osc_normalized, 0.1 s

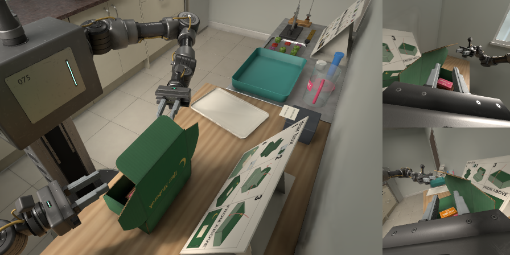R 486 -157 219, 32 95 1, 95 -32 3, 36. L 482 118 221, 34 -94 1, -94 -34 -3, 30. Base. Camera 843 -318 724, -37 60 -71, 85 52 0

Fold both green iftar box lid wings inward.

[0.040, -0.064, -0.026, 0.021, -0.020, -0.117, -0.35, 0.034, 0.067, -0.021, -0.014, -0.012, 0.114, -0.28, 0.000, 0.000, 0.000]
